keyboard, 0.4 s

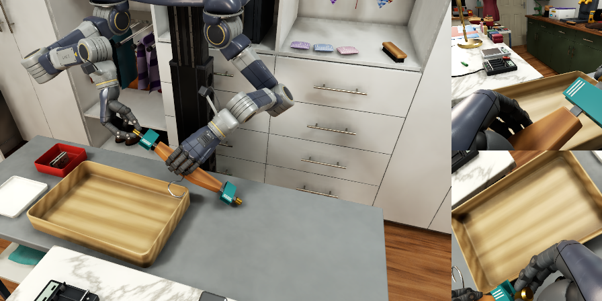R -255 527 775, 79 57 -23, -61 72 -33, 8, tips 15 36 124, 24 57 124, 6 61 125, -10 40 64, -21 39 57. L -143 600 737, -61 77 18, 44 14 89, 40, tips 15 -19 124, 21 -73 126, 4 -74 125, -13 -73 122, -27 -69 109. Base. Camera 743, 0 61 79, 100 0 0

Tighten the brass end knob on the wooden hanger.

R> s1 i21 e16 l6 x8 thumb 0 -2 2 index 0 1 1 middle 0 -3 -1 ring 0 0 -4 little 0 0 -2 L> x15
